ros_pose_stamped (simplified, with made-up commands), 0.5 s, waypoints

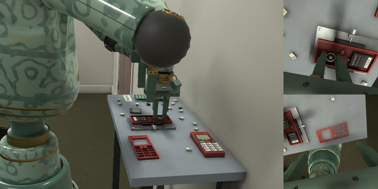R 329 -145 948, 1 0 -100, 1 -100 0, 110. L 418 17 808, 0 0 -100, -100 -2 0, 21. Base. Camera 160 -924 1196, 19 93 -31, 98 -18 6
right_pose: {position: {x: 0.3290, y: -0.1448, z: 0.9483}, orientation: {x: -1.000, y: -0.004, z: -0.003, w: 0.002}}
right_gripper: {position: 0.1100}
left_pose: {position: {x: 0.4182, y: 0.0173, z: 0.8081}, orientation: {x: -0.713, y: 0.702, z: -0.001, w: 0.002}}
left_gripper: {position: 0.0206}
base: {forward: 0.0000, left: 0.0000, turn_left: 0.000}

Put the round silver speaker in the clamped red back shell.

right_pose: {position: {x: 0.3290, y: -0.1441, z: 0.9482}, orientation: {x: -1.000, y: -0.004, z: -0.003, w: 0.002}}
left_pose: {position: {x: 0.4182, y: 0.0173, z: 0.8101}, orientation: {x: -0.713, y: 0.701, z: -0.001, w: 0.002}}
left_gripper: {position: 0.0356}
base: {forward: 0.0003, left: -0.0001, turn_left: 0.000}
